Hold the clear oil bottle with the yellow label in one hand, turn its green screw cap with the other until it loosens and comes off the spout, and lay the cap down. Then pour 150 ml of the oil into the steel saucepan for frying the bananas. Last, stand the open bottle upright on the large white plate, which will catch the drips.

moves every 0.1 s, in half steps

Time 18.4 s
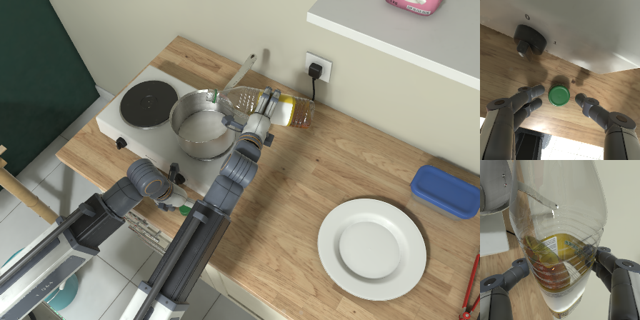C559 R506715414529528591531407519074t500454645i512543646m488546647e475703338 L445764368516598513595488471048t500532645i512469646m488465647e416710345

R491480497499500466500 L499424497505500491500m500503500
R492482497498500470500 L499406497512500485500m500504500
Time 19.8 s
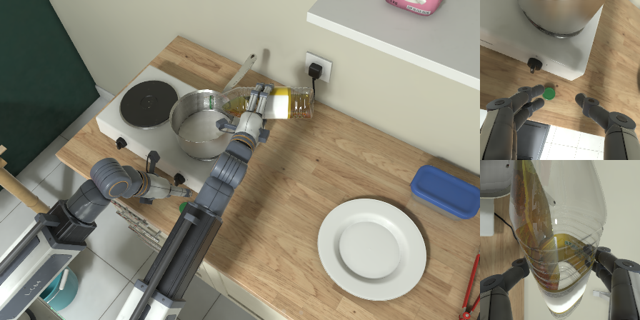C559 R505711414536521591505402520074t500454645i512543646m488546647e470704337 L445742368536589528591474468046t500532645i512469646m488468647e405697336

hold
hold
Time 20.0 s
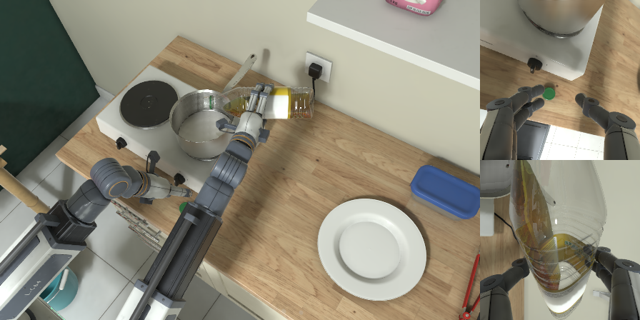C559 R505711414536521591505402520074t500454645i512543646m488546647e470704337 L445742368536589528591474468046t500532645i512469646m488468647e405697336

hold
hold
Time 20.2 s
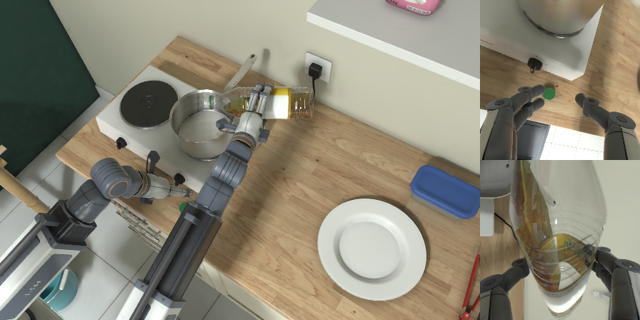C559 R505711414536521591505402520074t500454645i512543646m488546647e470704337 L445742368536589528591474468046t500532645i512469646m488468647e405697336

hold
hold
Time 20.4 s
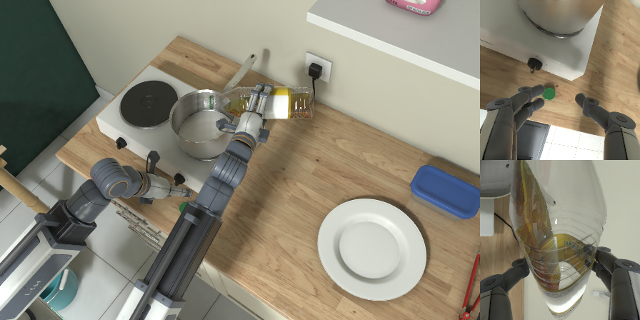C559 R505711414536521591505402520074t500454645i512543646m488546647e470704337 L445742368536589528591474468046t500532645i512469646m488468647e405697336

hold
hold
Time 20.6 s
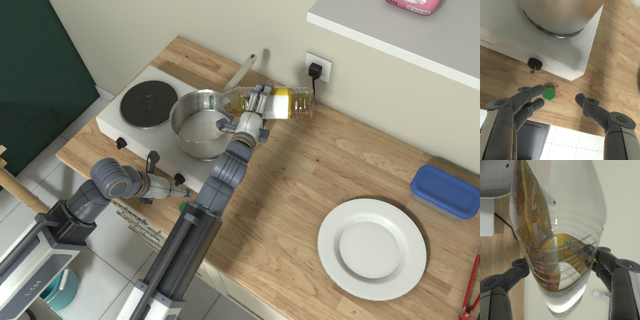C559 R505711414536521591505402520074t500454645i512543646m488546647e470704337 L445742368536589528591474468046t500532645i512469646m488468647e405697336

hold
hold
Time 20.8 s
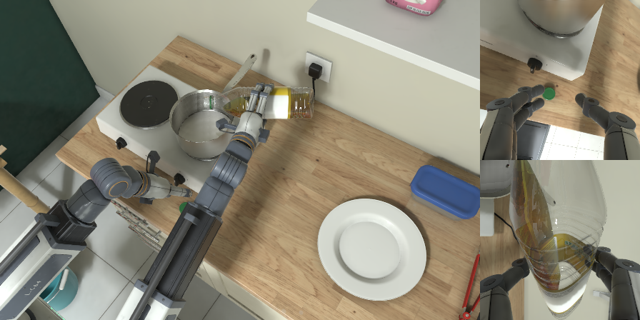C559 R505711414536521591505402520074t500454645i512543646m488546647e470704337 L445742368536589528591474468046t500532645i512469646m488468647e405697336

hold
hold
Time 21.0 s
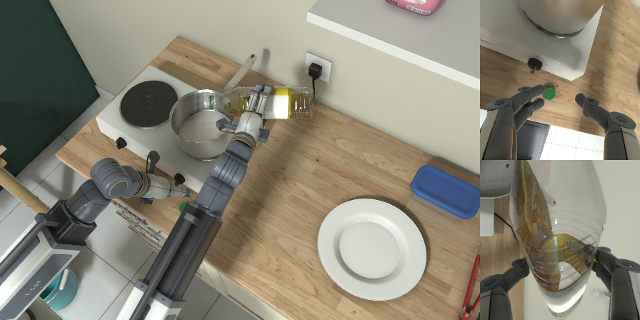C559 R505711414536521591505402520074t500454645i512543646m488546647e470704337 L445742368536589528591474468046t500532645i512469646m488468647e405697336

R498494499499500496500
R498492499499500491500
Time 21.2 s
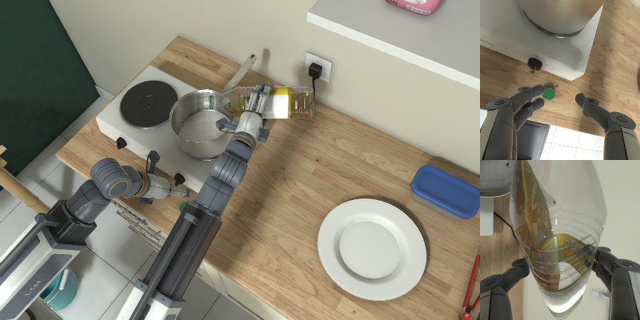C559 R505711414536520591503402521074t500454645i512543646m488546647e470704338 L445742368536589528591474468046t500532645i512469646m488468647e405697336

R496490499500500487500
R497488497500500487500
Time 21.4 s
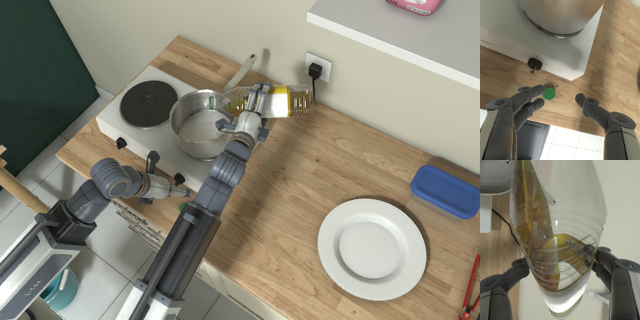C559 R505710414537519591498402521074t500454645i512543646m488546647e470704338 L445742368536589528591474468046t500532645i512469646m488468647e405697336

R497488497500500487500
R497486497500500487500
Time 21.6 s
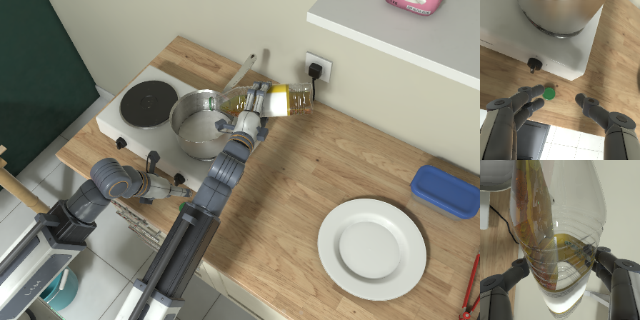C559 R505709414538517591494402521074t500454645i512543646m488546647e469704337 L445742368536589528591474468046t500532645i512469646m488468647e405697336

R496488499499500489500
R498488499500500494500
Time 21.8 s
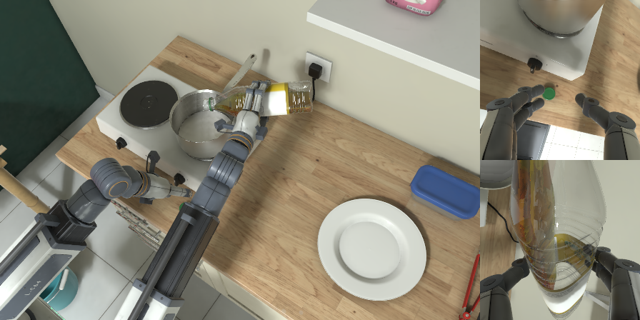C559 R505708414538516591491403521074t500454645i512543646m488546646e469704337 L445742368536589528591474468046t500532645i512469646m488468647e405697336

R499490497499500496500
hold
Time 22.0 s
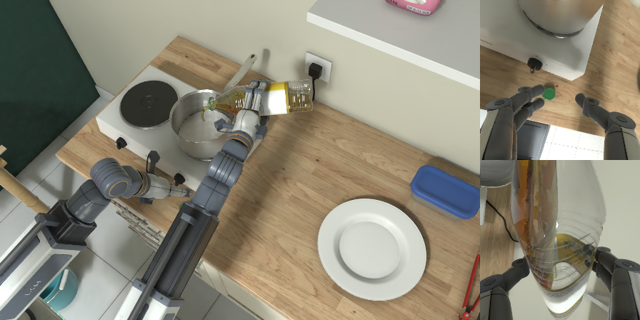C559 R505708414538516591489403522074t500454645i512543646m488546646e469704338 L445742368536589528591474468046t500532645i512469646m488468647e405697336

R499496497500500500500
hold
